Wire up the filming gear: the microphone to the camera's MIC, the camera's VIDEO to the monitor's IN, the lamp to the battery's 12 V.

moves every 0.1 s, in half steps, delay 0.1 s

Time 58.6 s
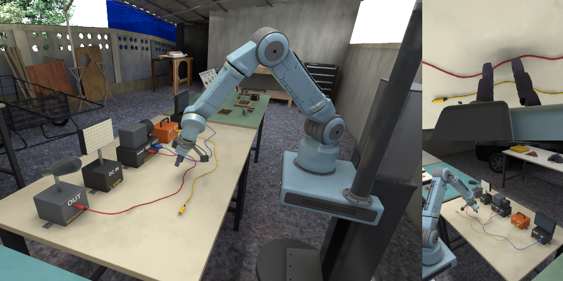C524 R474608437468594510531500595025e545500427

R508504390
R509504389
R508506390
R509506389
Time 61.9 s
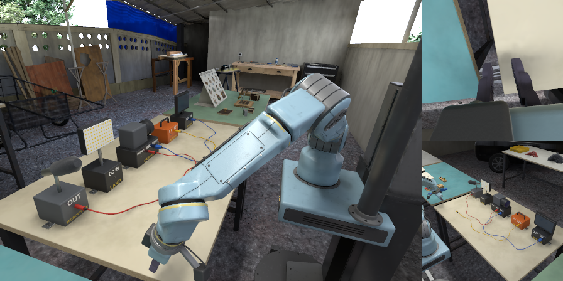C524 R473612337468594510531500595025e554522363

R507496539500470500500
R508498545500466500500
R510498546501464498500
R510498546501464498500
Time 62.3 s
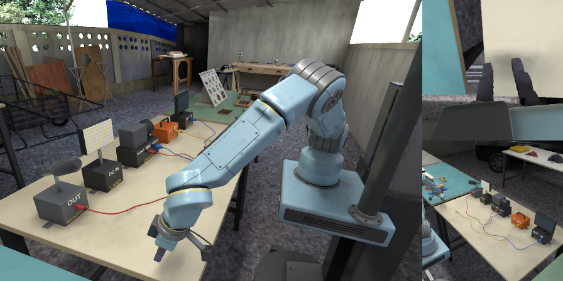C524 R475611344466594504512500599025e552515369

R508498545498464499500
R508498545498464499500
R510496546500464500500
R511496544500464500500
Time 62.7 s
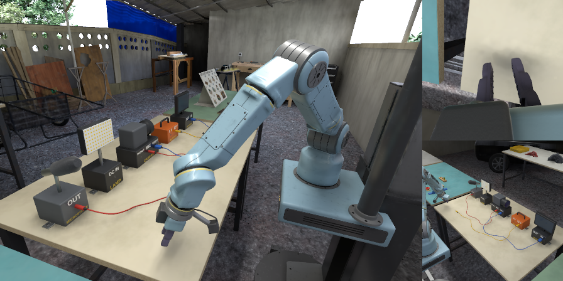C524 R477610355467594493481500598025e546505385

R511498544501464498500
R510498546501464498500
R511498544498464499500
R511498547498464499500
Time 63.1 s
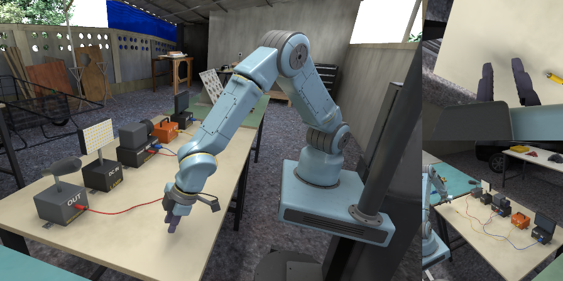C524 R479610365470594485455500589025e540500401

R510498546500464500500
R511496544500466500500
R510498546498466499500
R511498547498464499500
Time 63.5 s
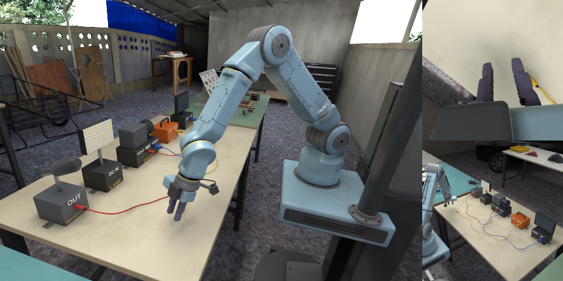C524 R481609375475594477433500574025e536498418

R511500547500464500500
R511500547500464500500
R511502547499464497500
R510502546498464499500
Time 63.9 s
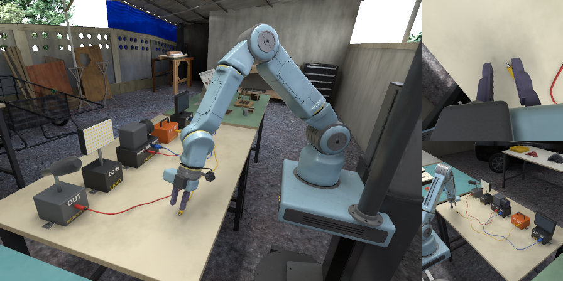C524 R484609385482594471415500553025e532499435

R510506541500468500500
R510510534500472500500
R506512520500480500500
R501510510500490500500
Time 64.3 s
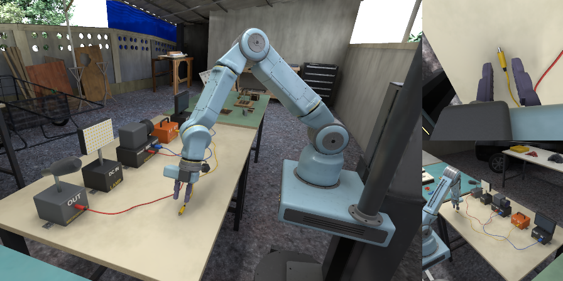C524 R486611393489594468405500532025e530502447

hold
R500502500
hold
hold
hold
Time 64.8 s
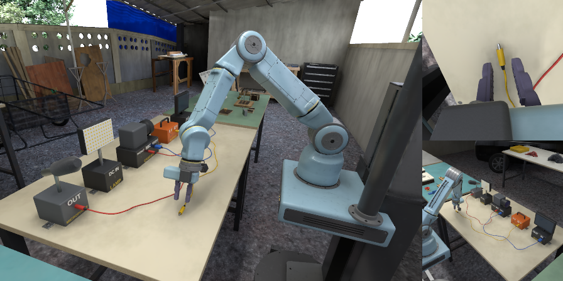C524 R486611394490594468405500530025e530503447

hold
R502500501
R501500503
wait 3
R497516501500498500500
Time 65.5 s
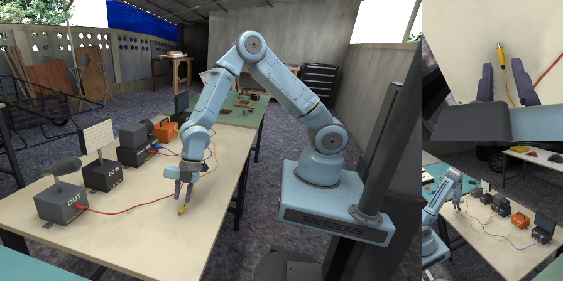C524 R486611394490594468405500530025e530503447

R494532499
R494542499
R496542500500498500500
R497534501
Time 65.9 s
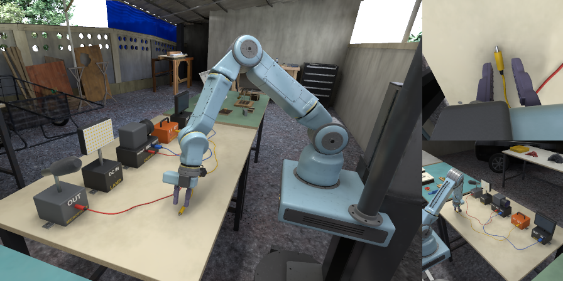C524 R485618394490594468404500529025e526508446

R499518502
R500506500
hold
hold
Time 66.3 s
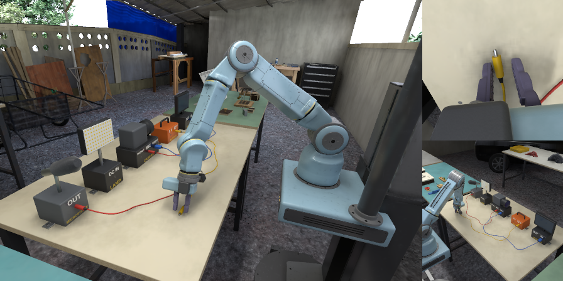C524 R484622394490594468404500528025e524510446

hold
R501500498500500500475
hold
hold
hold
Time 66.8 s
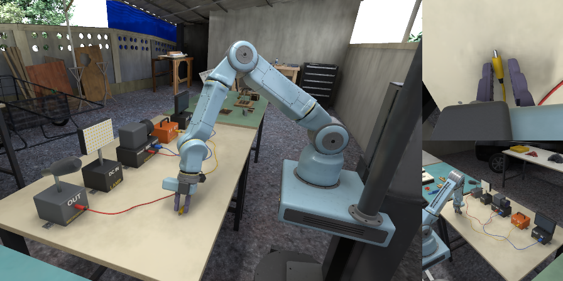C524 R484622394490594468404500528015e524510446

hold
hold
R500498500
R500496500
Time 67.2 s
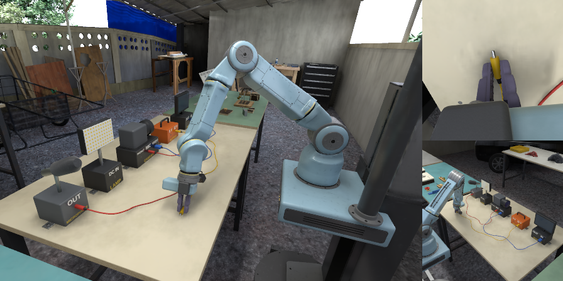C524 R485622394490594468404500528010e524510446

R499488502500502500500
R495474504500504500500
R489464507500512500500
R481462512500524500500
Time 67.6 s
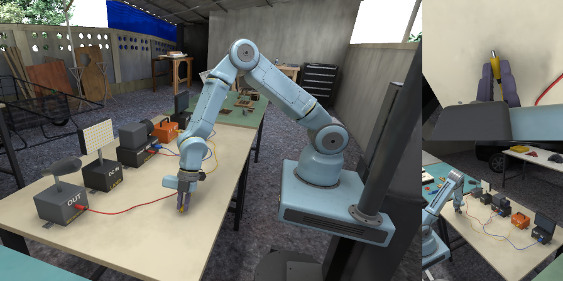C524 R484618395489594468405500531010e527507446

R472464518500534500500
R467470524500536500500
R462478528500538500500
R457484528500538500500
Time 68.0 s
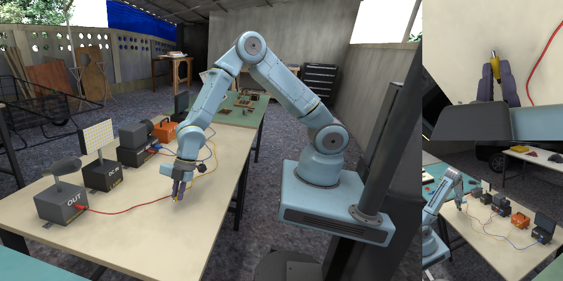C524 R478611399482594471415500553010e531502444

R457488528500538500500
R456492530501538498500
R457494532503538499500
R457496532502538501500
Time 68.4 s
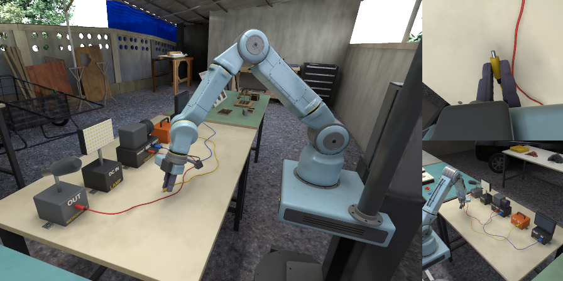C524 R468608405475594478434501575010e531501440

R457498532500538500500
R457500532500536500500
R455500531502536501500
R458498531502538501500
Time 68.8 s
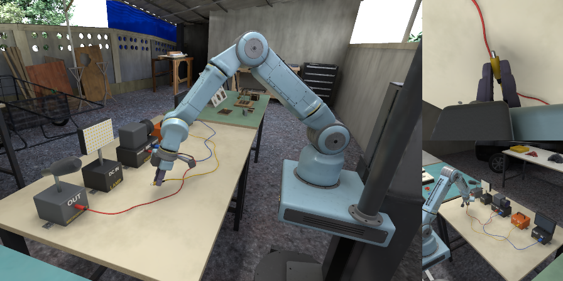C524 R459608412470594485458501591010e529503435

R458498531500538500500
R458498531500538500500
R458500531502538501500
R456500530502538501500
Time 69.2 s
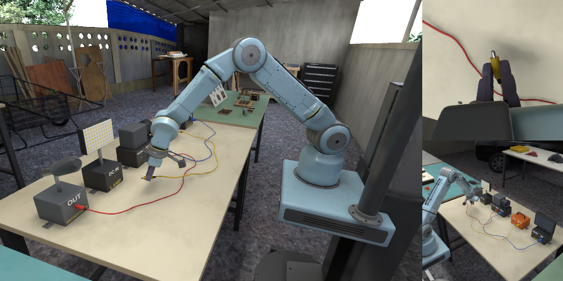C524 R449608419467594495486501599010e526507429

R456502530500538500500
R456504530500538500500
R460506527502536501500
R462506524502532501500
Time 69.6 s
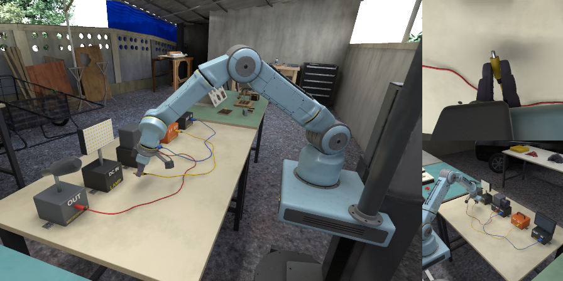C524 R440608425467594504514501599010e522514424

R469506516500526500500
R482506510500516500500
R492504505500508500500
hold
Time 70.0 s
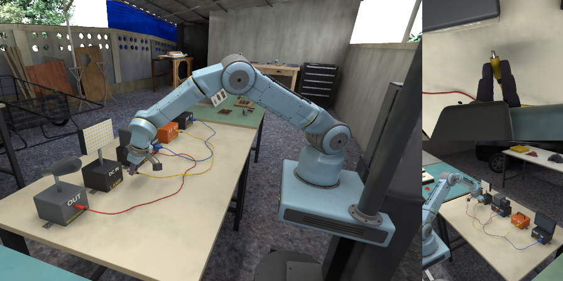C524 R434610429468594510530500595010e519519421

hold
hold
R493502493
R485506486
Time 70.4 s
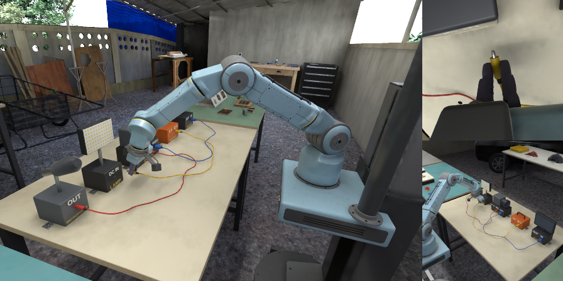C524 R433610428468594510531500595010e519520421

R479512480
R476514478
R473512479499500497500
R473508486
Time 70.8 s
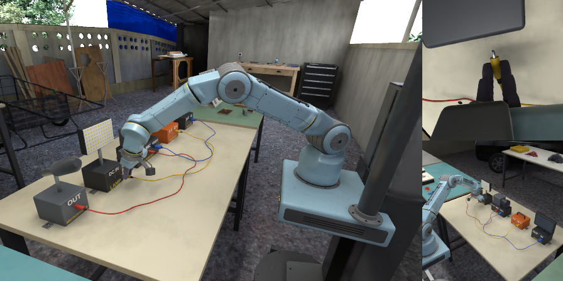C524 R429612424469594510531500595010e517524420

R479504496500500500500
R482502503
R482500506
R482500506
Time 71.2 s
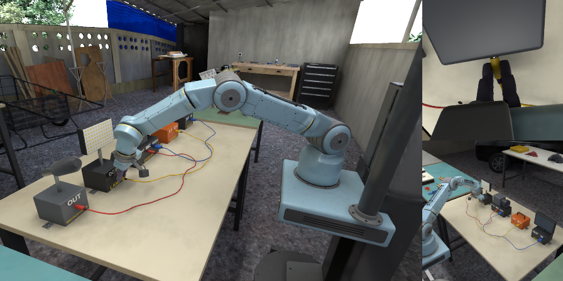C524 R424613424470595510531500595010e514532420

R481500507
R479500508
R483500508
hold
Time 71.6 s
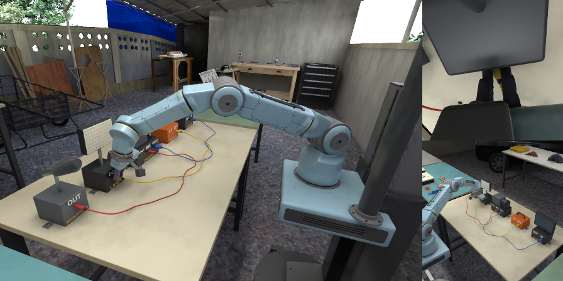C524 R422613424471595510532500595010e513535421

hold
R495500504
R502500501
R504500500
hold
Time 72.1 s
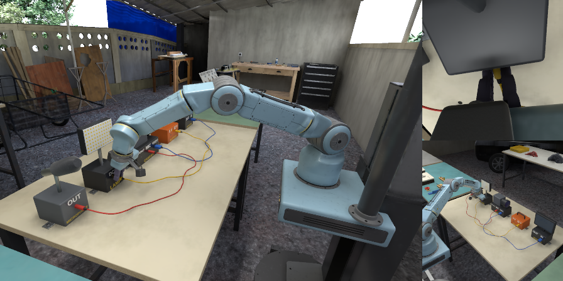C524 R422613424469595510531500595010e513533420

hold
R502500501500500500520
R499500502
R500498500
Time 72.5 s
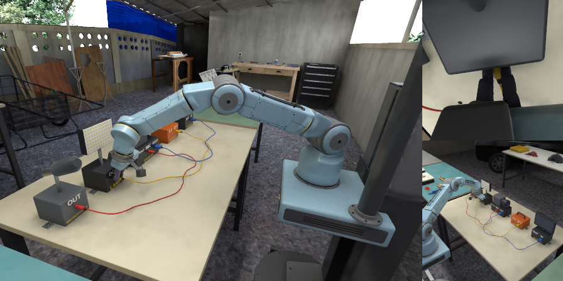C524 R422613424469594510531501595016e513533420

R500494500
R504482498
R510468495
R525460490
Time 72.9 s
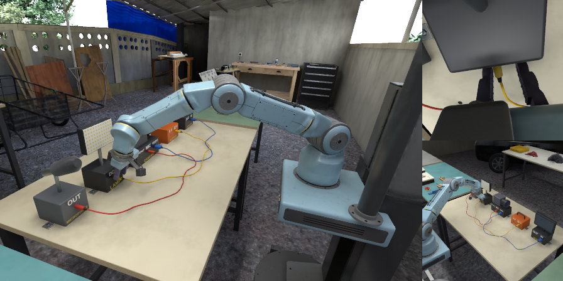C524 R423610424469594510531500595030e514530420

R539456486
R556450481
R570448477
R577448477
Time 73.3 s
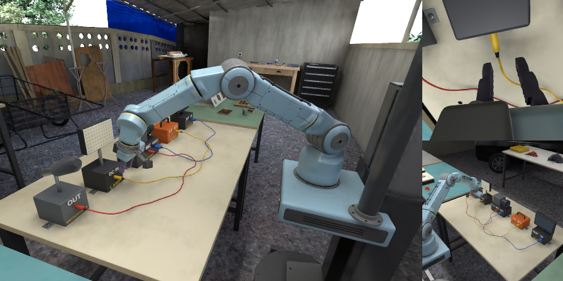C524 R431602421469594510531500595030e520519418

R572454478
R554466484
R537478490
R520490494
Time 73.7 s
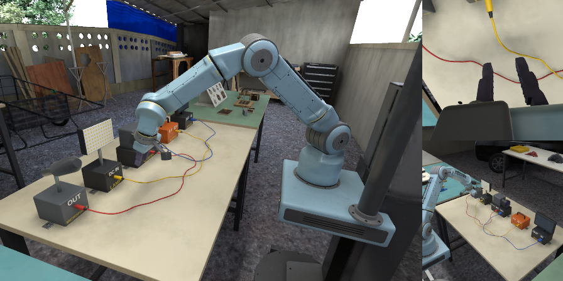C524 R446592416468594510531500595030e533502414

R512494496
hold
hold
hold
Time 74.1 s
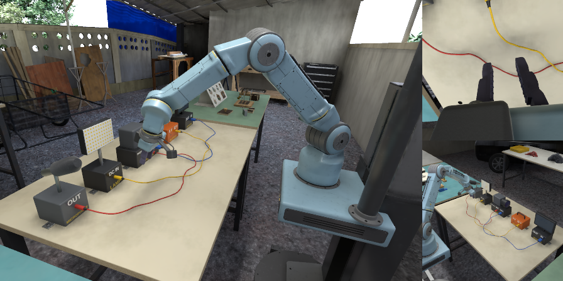C524 R449590416469595510531500595030e534501414

hold
hold
hold
hold
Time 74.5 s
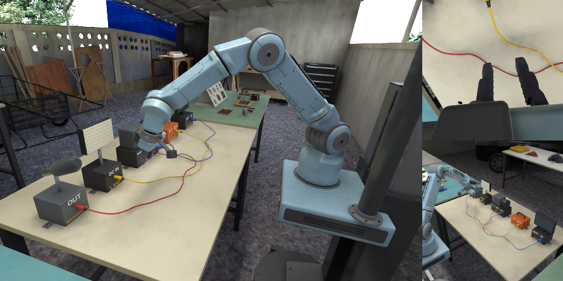C524 R449590416469595510531500595030e534501414

hold
hold
hold
hold
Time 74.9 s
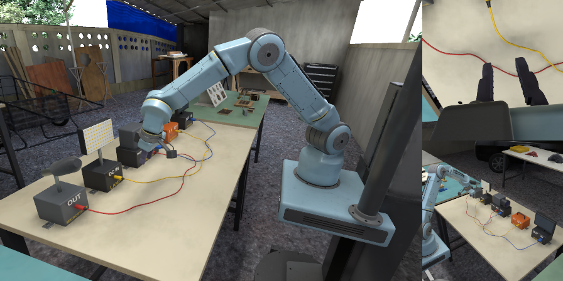C524 R449590416469595510531500595030e534501414

done
